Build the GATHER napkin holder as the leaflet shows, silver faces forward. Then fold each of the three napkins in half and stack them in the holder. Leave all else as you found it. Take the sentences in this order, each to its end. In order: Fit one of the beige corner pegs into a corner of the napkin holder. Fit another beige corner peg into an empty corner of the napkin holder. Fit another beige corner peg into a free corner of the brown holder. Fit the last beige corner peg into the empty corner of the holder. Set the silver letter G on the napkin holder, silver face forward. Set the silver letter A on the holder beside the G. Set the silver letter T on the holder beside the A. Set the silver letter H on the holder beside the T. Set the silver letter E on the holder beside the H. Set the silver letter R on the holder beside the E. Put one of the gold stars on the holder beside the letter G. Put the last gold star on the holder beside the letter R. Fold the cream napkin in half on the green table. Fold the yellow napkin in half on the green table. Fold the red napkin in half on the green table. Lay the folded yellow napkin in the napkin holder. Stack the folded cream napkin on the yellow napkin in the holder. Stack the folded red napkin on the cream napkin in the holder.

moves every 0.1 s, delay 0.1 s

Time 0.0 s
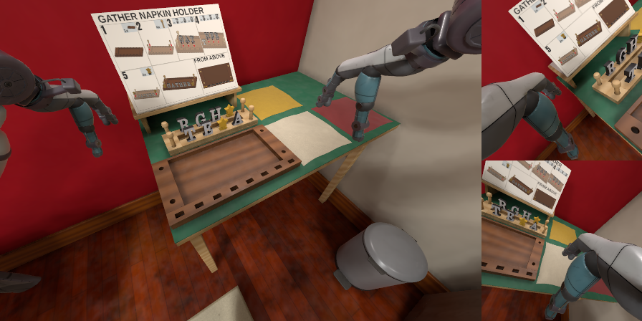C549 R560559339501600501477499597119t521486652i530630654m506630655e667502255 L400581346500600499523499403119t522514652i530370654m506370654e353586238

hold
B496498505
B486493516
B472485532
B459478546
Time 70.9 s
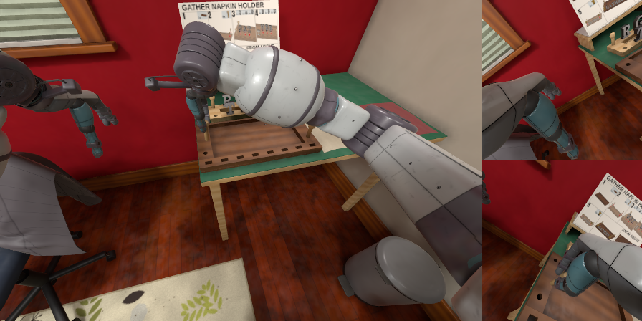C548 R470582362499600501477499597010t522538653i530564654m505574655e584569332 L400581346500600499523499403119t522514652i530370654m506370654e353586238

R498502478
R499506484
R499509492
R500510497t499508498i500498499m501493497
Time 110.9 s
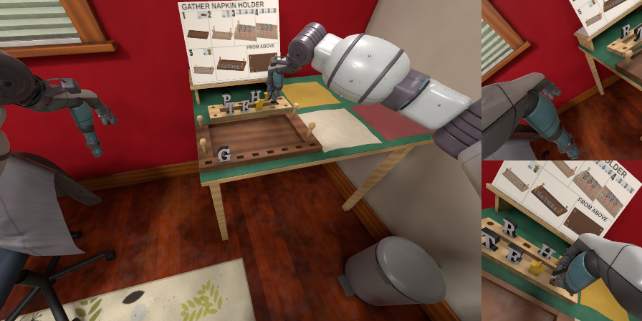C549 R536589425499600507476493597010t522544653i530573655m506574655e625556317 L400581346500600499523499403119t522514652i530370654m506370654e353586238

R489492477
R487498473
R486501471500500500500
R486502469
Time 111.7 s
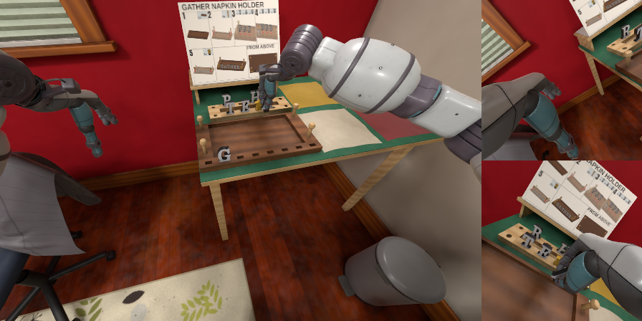C549 R525587402499600509476491597010t522544653i530573655m506574655e629556313 L400581346500600499523499403119t522514652i530370654m506370654e353586238

R484502465500501500500t502509498i499493498m500495498e502503498
R484501465e501503499
R484503465500501500500e500503500
R483501466
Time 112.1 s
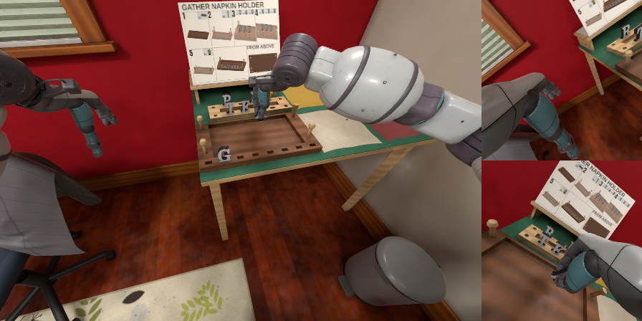C548 R519587389498600510478490597010t522543653i529573655m506573654e630557313 L400581346500600499523499403119t522514652i530370654m506370654e353586238

R483501466500500500500
R484501466500500500500
R484501467
R485501469500500500500
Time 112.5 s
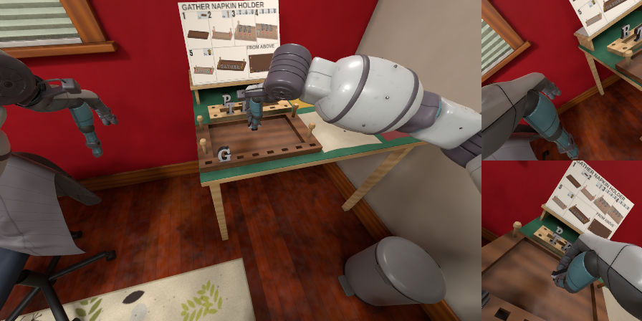C549 R511588373498599511478489597009t523543654i529573655m506572654e629559313 L400581346500600499523499403119t522514652i530370654m506370654e353586238

R485502470500500500500e491502506
R486502471e492502506
R487501473500500500500e491502506
R488501475t500509497m500498499
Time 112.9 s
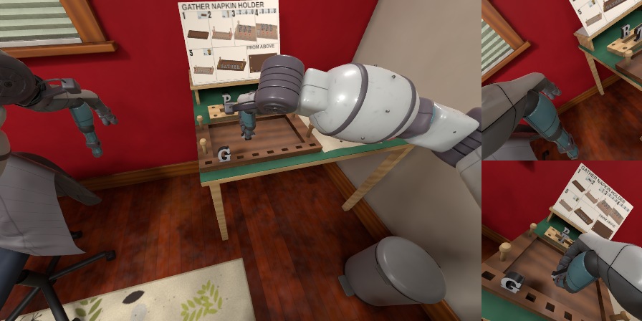C549 R505588361498599512478488597009t523543654i529573655m506572654e626560315 L400581346500600499523499403119t522514652i530370654m506370654e353586238

R489501477
R490501479
R491503482
R493506485
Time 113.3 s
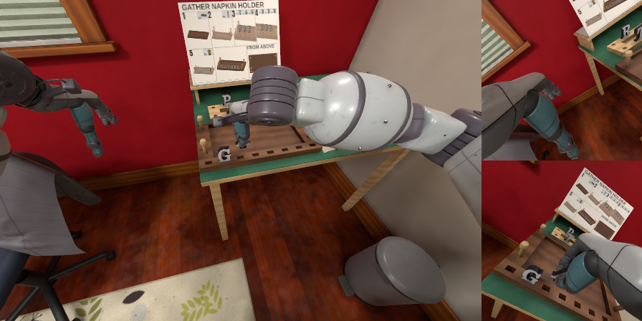C549 R501589352497599512478488597010t522543653i529573655m506573654e622562317 L400581346500600499523499403119t522514652i530370654m506370654e353586238

R496510491
R499511497
R500508500
R500503500
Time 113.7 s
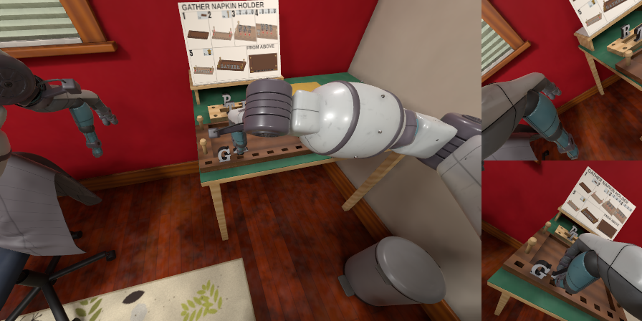C549 R499593349498599512478488597010t522543653i529573655m506573654e620565318 L400581346500600499523499403119t522514652i530370654m506370654e353586238

hold
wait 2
R500502500500499500500
R500503500500498501500
R500504500500498501500
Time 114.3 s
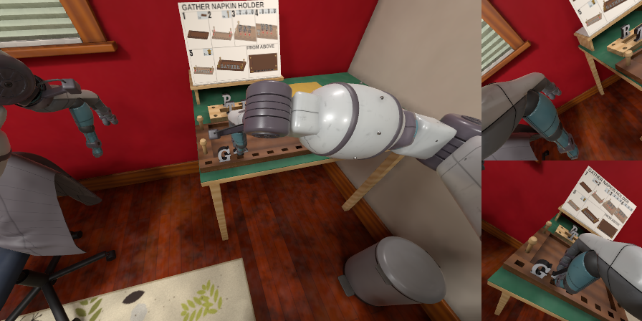C549 R499593348498599512478488597010t522543653i529573655m506573654e620565318 L400581346500600499523499403119t522514652i530370654m506370654e353586238

R500504500500498501500
R500504500
R500503500
R500503500e502498500
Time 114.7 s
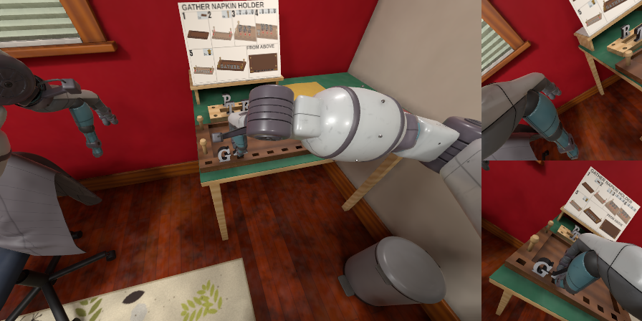C549 R499595348496599512476488596010t522543653i529573655m506573654e621566316 L400581346500600499523499403119t522514652i530370654m506370654e353586238

R500503500
R500503500
R500503500
R500504500
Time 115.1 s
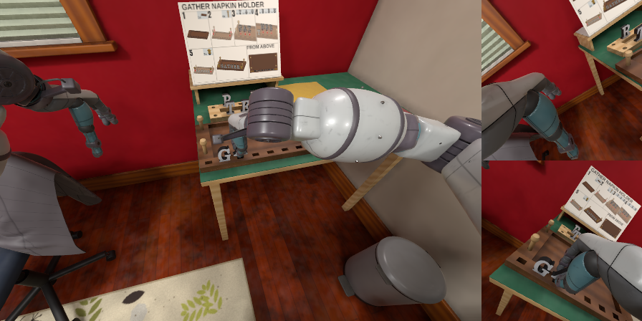C549 R499596348496599512476488596010t522543653i529573655m506573654e622565316 L400581346500600499523499403119t522514652i530370654m506370654e353586238

R500504500
R500504500
R500503500
R500503500
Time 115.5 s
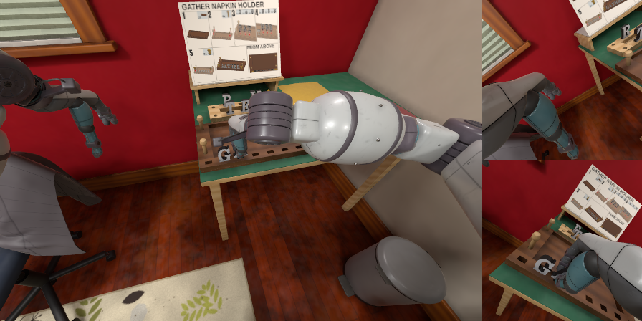C549 R499598348496599512476488596010t522543653i529573655m506573654e622566316 L400581346500600499523499403119t522514652i530370654m506370654e353586238

R500503500
R500504500
R500504500
R500504500
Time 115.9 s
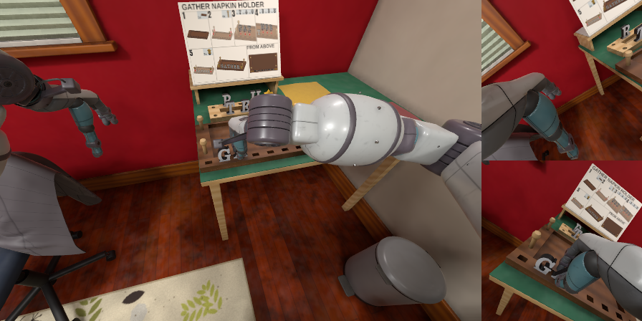C549 R499599348496599512476488596010t522543653i529573655m506573654e622567315 L400581346500600499523499403119t522514652i530370654m506370654e353586238

hold
hold
hold
hold
Rt500504499i500497499m500498499
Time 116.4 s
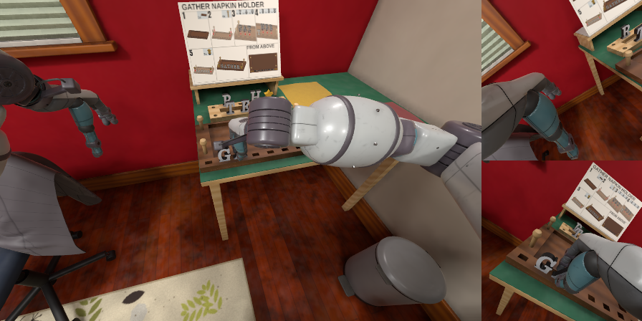C549 R499600348496599512476488596010t522543653i529573655m506573654e622568315 L400581346500600499523499403119t522514652i530370654m506370654e353586238

Rt500499500i500499500m500499500
Ri500501500m500501500
Ri500501500
Rt500500499i500501500m500502500
Rt500499500i500501500m500502500
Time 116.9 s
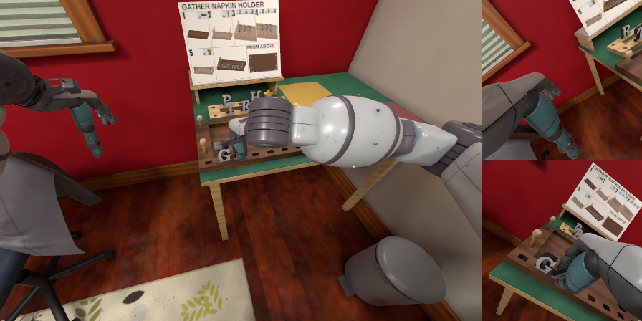C549 R499600348496599512476488596013t522541653i529575655m506574654e622568315 L400581346500600499523499403119t522514652i530370654m506370654e353586238

Rt500495500i500506500m500505500
Rt500493500i500507499m500507500
hold
hold
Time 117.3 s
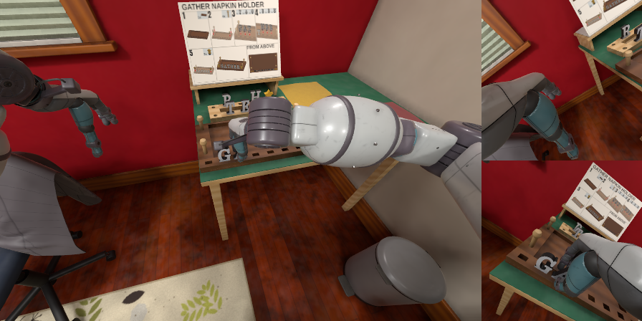C549 R499600348496599512476488596024t522536653i529580654m506580654e622568315 L400581346500600499523499403119t522514652i530370654m506370654e353586238

hold
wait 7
R500495500
R500489500
R500484500
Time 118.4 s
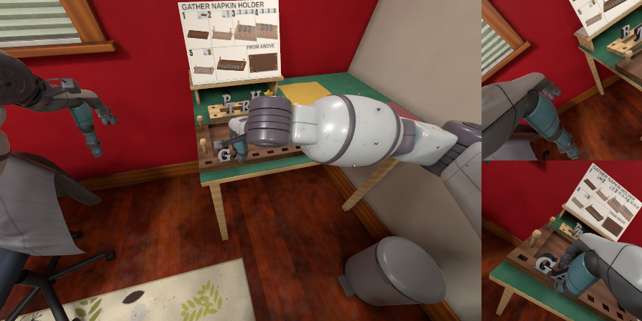C549 R499599348496599512476488596027t522534653i529582654m506582655e622567315 L400581346500600499523499403119t522514652i530370654m506370654e353586238

R500482499
R500478500e498487505
R500475501e498485506
R499474505e497485507
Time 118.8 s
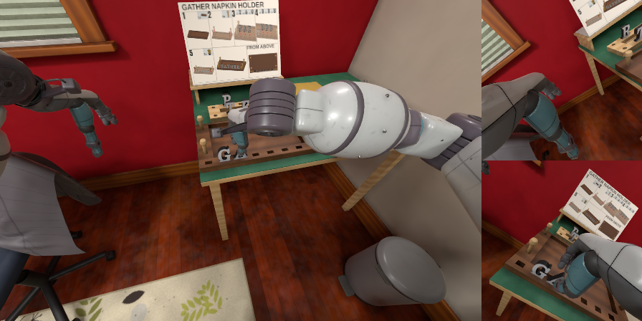C549 R499591348496599512476488596027t522534653i529582654m506582655e621564317 L400581346500600499523499403119t522514652i530370654m506370654e353586238

R498476510499500500500
R497483520
R496492529499500500500
R495499535
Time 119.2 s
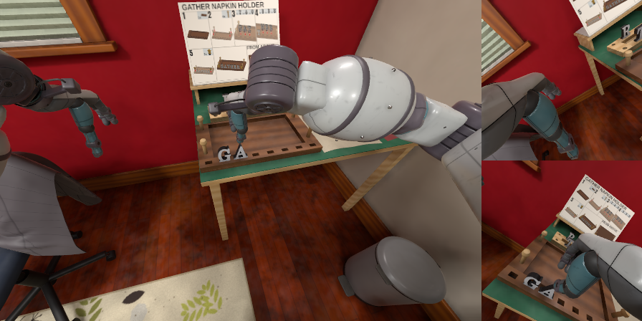C548 R498582354496599511476489596027t522534653i529582654m506582655e620559320 L400581346500600499523499403119t522514652i530370654m506370654e353586238

R494500538499500499500e489497507
R494500539e489496507
R494499539499501500500e489497507
R494501539e488499507
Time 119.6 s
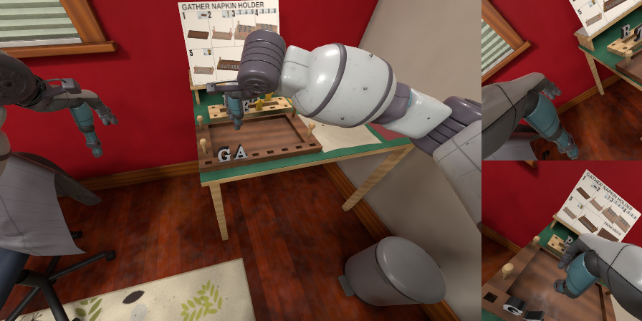C549 R496582370497600509476491597027t522534653i529582654m506582655e616558322 L400581346500600499523499403119t522514652i530370654m506370654e353586238

R494501540500500500500
R494500540500500500500
R493500539500500500500
R494500539500500500500e484497508
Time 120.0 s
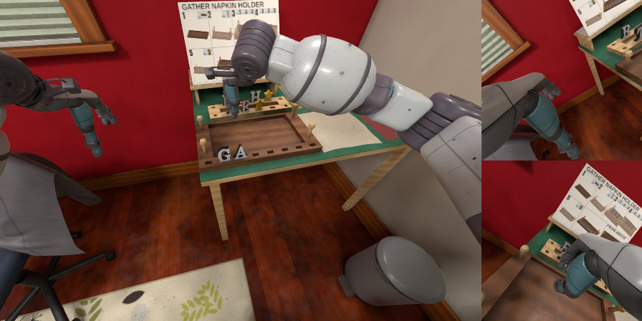C549 R494582386498600507476493597027t522534653i529582654m506582655e610558325 L400581346500600499523499403119t522514652i530370654m506370654e353586238

R494500538500500500500e484496508
R495500536e486497507
R494501534e485499507
R495501533e485498507
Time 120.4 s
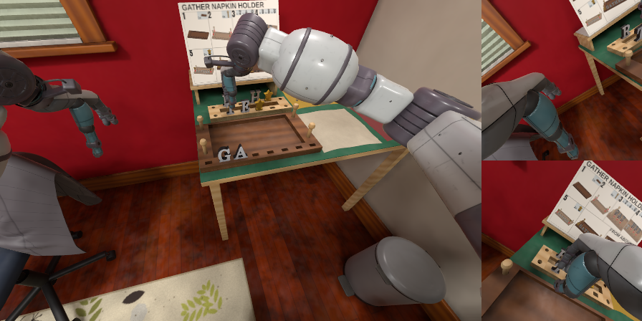C548 R491582400498600505476494597028t522534653i529582654m506582655e603557329 L400581346500600499523499403119t522514652i530370654m506370654e353586238

R495502530
R497508524
R497513518
R499518510
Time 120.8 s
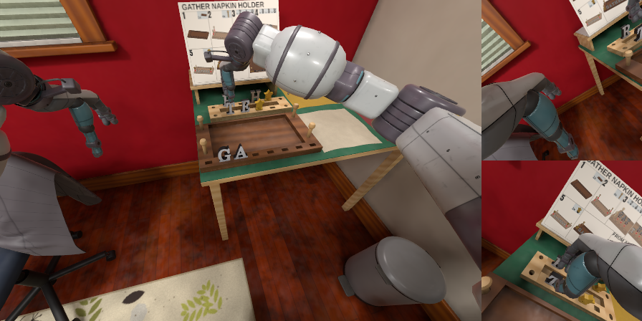C549 R490584413498600506476494597028t522534653i529582654m506582655e597556331 L400581346500600499523499403119t522514652i530370654m506370654e353586238

R500519504
R500518500
R500514500
R500508500
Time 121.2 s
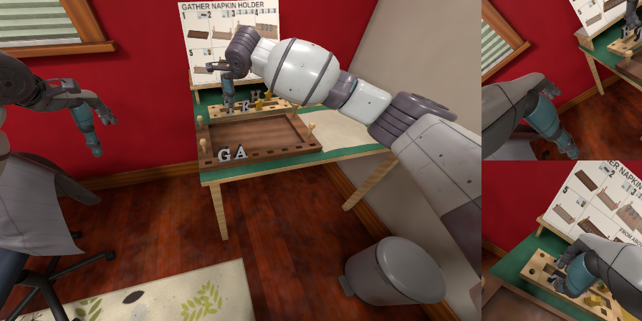C549 R489590415498600506476494597028t522534653i529582654m506582655e596560331 L400581346500600499523499403119t522514652i530370654m506370654e353586238

R500503500
hold
hold
R500499500t500501500m500498500
R500498501t500504500i500497500m500495500
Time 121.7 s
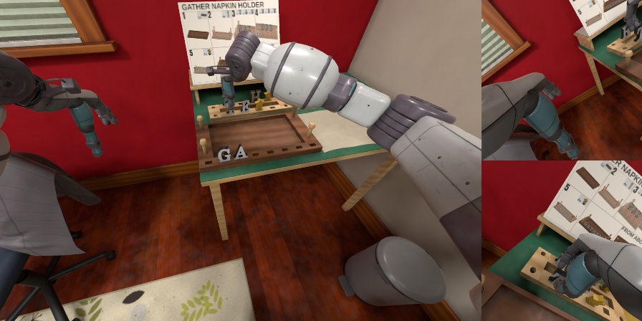C549 R489593415498600507476493597028t522534653i529582654m506582655e596561331 L400581346500600499523499403119t522514652i530370654m506370654e353586238

Rm500495500
Rt500504500i500497500m500495500
Rt500503500i500497500m500495500
Rt500503500i500497500m500495500
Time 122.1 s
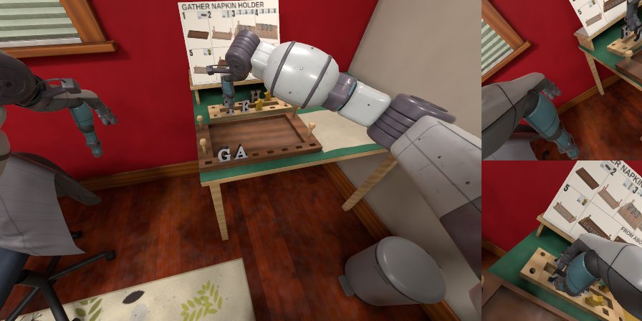C549 R489592415498600507476493597018t522539653i529579654m506576655e596561331 L400581346500600499523499403119t522514652i530370654m506370654e353586238

Rt499503501i500496501m500495500
Rt499503501m500495500
Rt500499500i500495500m500499500
Ri500493499
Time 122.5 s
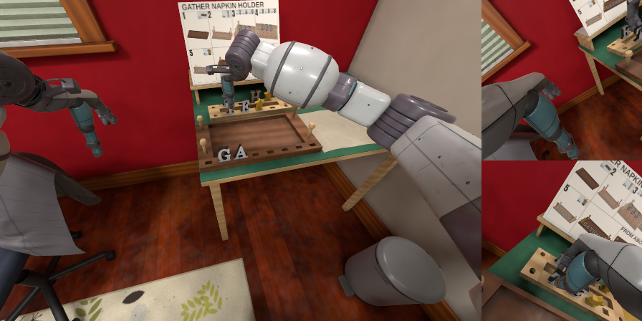C549 R489592415498600507476493597012t521541654i529575655m506571655e596561331 L400581346500600499523499403119t522514652i530370654m506370654e353586238

Rt500504499i500498499m500498499
Rt500510498i500498499m500497499
Rt501513497i500497499m500496499
Rt501513497i500494498m500495498
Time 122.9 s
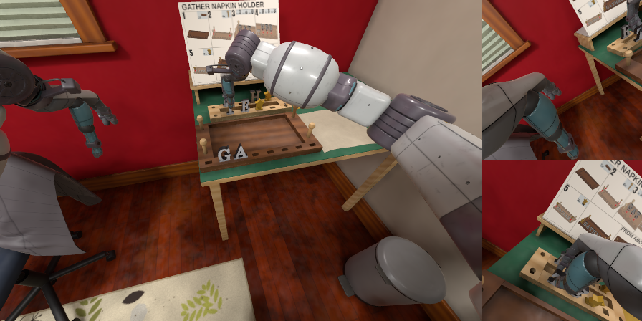C549 R489592415498600507476493597010t522541654i529573655m506571655e596561331 L400581346500600499523499403119t522514652i530370654m506370654e353586238

Rt501511497i500493498
R500495500
R500489500e500491502
R499482500
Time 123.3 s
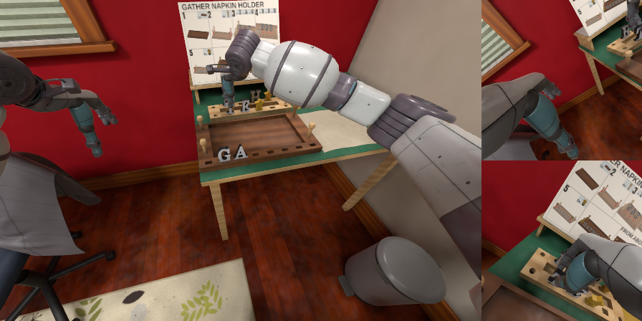C549 R489592415498600506476493597009t522542654i530573655m505571655e596561331 L400581346500600499523499403119t522514652i530370654m506370654e353586238

R500479499
R502479494
R505480488
R508486480
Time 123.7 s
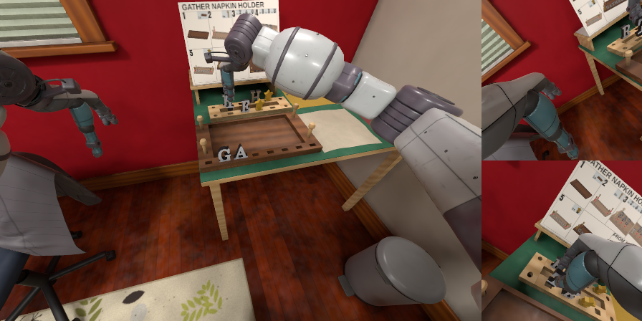C549 R490583413498600507476493597009t522542654i530573655m505571655e596557332 L400581346500600499523499403119t522514652i530370654m506370654e353586238

R511493473
R512499468499499499500e522499491
R514501466499498499500e525499489
R514500464e525500488
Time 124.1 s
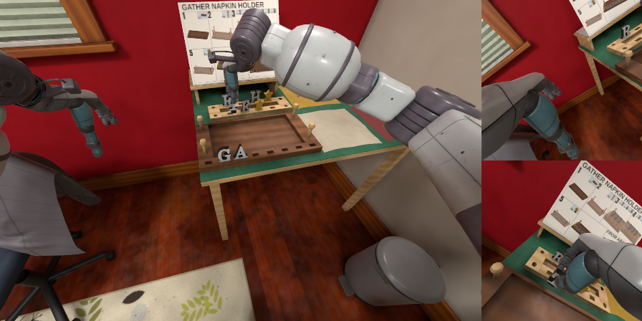C549 R494580402498600507475493597009t522542654i530573655m505571655e603556329 L400581346500600499523499403119t522514652i530370654m506370654e353586238

R514501463500498500500e525501487
R514501462e524500487
R515501462499498500500
R515501462
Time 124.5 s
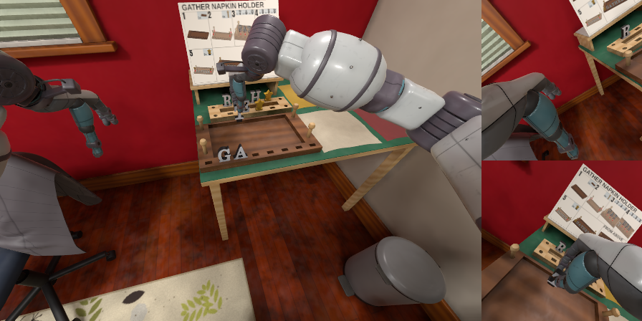C549 R499580389498600508473492596009t522542654i530573655m505571655e614556324 L400581346500600499523499403119t522514652i530370654m506370654e353586238

R514501463499498499500
R514501463499498499500
R513501465e520496487
R513501467499499500500e519495487
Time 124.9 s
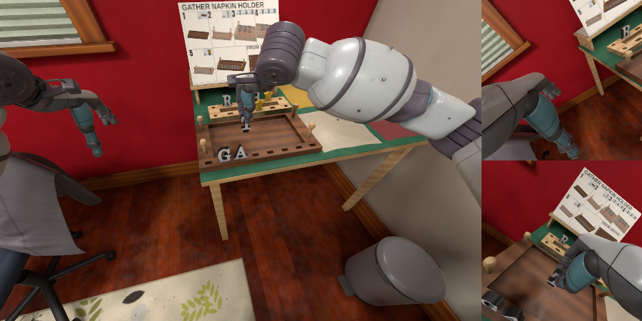C549 R505581373498600508471492595009t522542654i530573655m505571655e623557318 L400581346500600499523499403119t522514652i530370654m506370654e353586238

R512501469499498500500e519496487
R511501471
R510501473
R509503477
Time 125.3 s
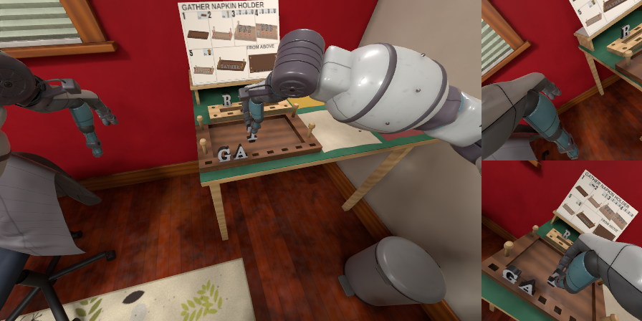C549 R511581359498600508469492595009t522542654i530573655m505571655e631555312 L400581346500600499523499403119t522514652i530370654m506370654e353586238

R507506481
R504509489
R501511495
R500508499
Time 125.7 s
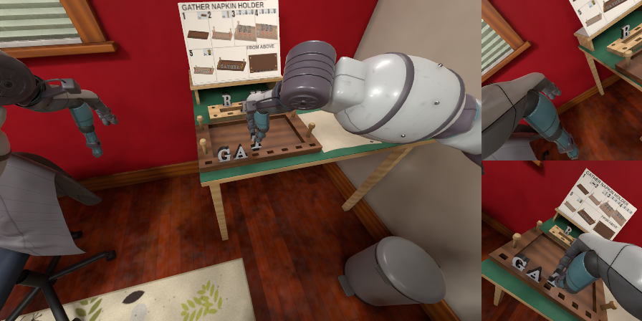C548 R513584352498600507469493595009t522542654i530573655m505571655e635556309 L400581346500600499523499403119t522514652i530370654m506370654e353586238

hold
Rt500511497m501494497
hold
hold
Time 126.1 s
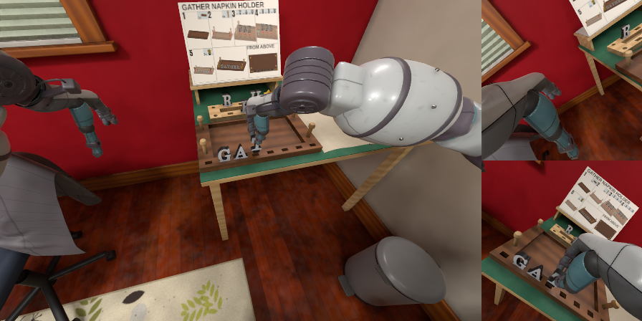C549 R513585352498600507469493595009t522542654i530573655m506570655e635557308 L400581346500600499523499403119t522514652i530370654m506370654e353586238

R500502500
R500503500501499500500
R500504500
R501504500501499500500
